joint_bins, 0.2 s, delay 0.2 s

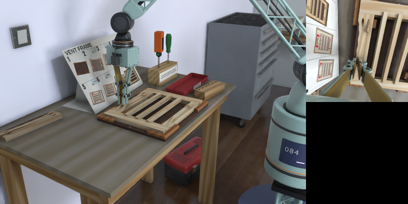R joints 62 37 97 5 44 115, 426 -703 57, 7 0 -100, 0 100 0, 7. Torso joints 23. Camera 1458 135 627, -76 -50 -40, -54 84 -1

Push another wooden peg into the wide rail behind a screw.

129 128 127 128 130 127 32 128
